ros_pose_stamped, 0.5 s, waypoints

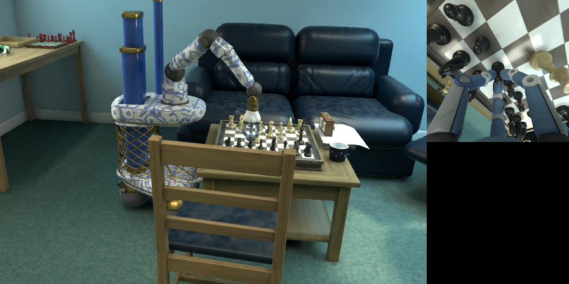R 492 -225 107, 0 1 -100, 88 48 0, 9, tips 0 -12 146, 11 6 146, -12 6 146. Base. Camera 471 -2176 839, -8 93 -36, 99 10 3
pose: {position: {x: 0.4921, y: -0.2255, z: 0.1072}, orientation: {x: -0.509, y: -0.861, z: -0.002, w: 0.003}}
gripper: {position: 0.0092}
thumb: {thumb_x: 0.0000, thumb_y: -0.0117, thumb_z: 0.1462}
index: {index_x: 0.0113, index_y: 0.0064, index_z: 0.1465}
middle: {middle_x: -0.0115, middle_y: 0.0064, middle_z: 0.1463}
base: {forward: 0.0000, left: 0.0000, turn_left: 0.000}

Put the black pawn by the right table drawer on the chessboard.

pose: {position: {x: 0.4917, y: -0.2253, z: 0.0962}, orientation: {x: -0.509, y: -0.861, z: -0.002, w: 0.003}}
gripper: {position: 0.0129}
thumb: {thumb_x: 0.0000, thumb_y: -0.0130, thumb_z: 0.1464}
index: {index_x: 0.0125, index_y: 0.0069, index_z: 0.1465}
middle: {middle_x: -0.0127, middle_y: 0.0070, middle_z: 0.1464}
base: {forward: 0.0002, left: 0.0001, turn_left: 0.000}
